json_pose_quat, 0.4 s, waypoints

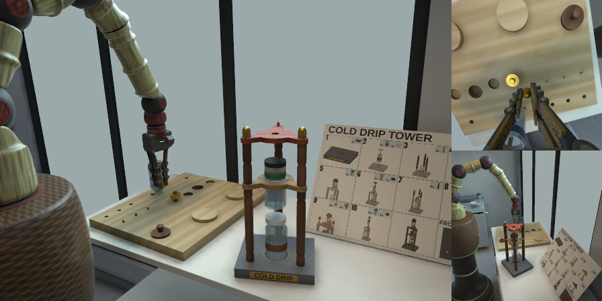R 559 177 915, 0 1 -100, -100 0 0, 17. Base. Camera -122 -916 1403, 64 71 -29, 73 -68 -4
{"arm": {"position": [0.559, 0.177, 0.915], "rotation": [0.004, -0.706, 0.708, 0.002], "gripper": 0.017}, "base": [0.000, 0.000, 0.000]}

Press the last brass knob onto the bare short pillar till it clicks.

{"arm": {"position": [0.577, 0.069, 1.008], "rotation": [-0.002, -0.683, 0.730, 0.001], "gripper": 0.008}}
